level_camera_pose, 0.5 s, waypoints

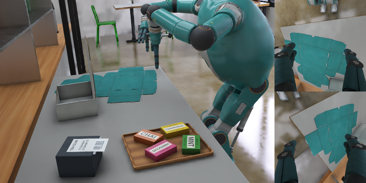R 12 409 1871, -12 84 -53, -24 -55 -80, 126, tips 0 -75 146, 12 74 147, -12 74 147. L 62 387 1490, -1 94 35, 0 35 -94, 126, tips 0 75 145, 12 -74 147, -12 -74 147. Base. Camera 550, -3 35 94, 100 8 0
R503602718488584447476445420126t500500500i500500500m500500500 L515597622499594535500535406126t500500500i500500500m500500500 B500500500

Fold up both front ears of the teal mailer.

R505603702496588452491452413126
